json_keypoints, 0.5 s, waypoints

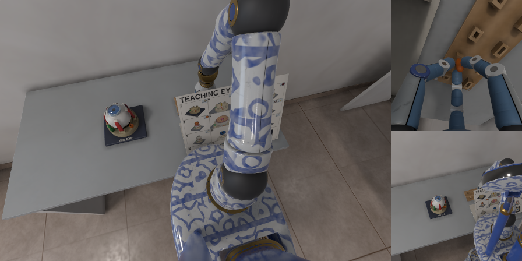R 473 -35 53, 9 -1 -100, 100 -1 9, 13, tips 0 -12 148, 14 8 148, -13 8 148. Base. Head -15 64. Camera 0 135 762, 42 -11 -90, -26 -97 0
{"arm": {"points": [463.1, -34.1, 172.3, 456.9, -35.0, 51.3, 489.8, -35.3, 54.1], "thumb": [0.0, -12.1, 147.5], "index": [13.7, 8.0, 147.9], "middle": [-13.4, 8.0, 147.9]}, "base": [0.0, 0.0, 0.000], "head": [-0.262, 1.116]}

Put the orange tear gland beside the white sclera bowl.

{"arm": {"points": [463.9, -32.3, 192.4, 460.3, -33.2, 71.6, 488.1, -33.5, 74.0], "thumb": [0.0, -9.4, 146.5], "index": [11.7, 7.0, 147.9], "middle": [-11.4, 6.0, 147.9]}, "base": [-0.2, 0.0, 0.000], "head": [-0.261, 1.115]}
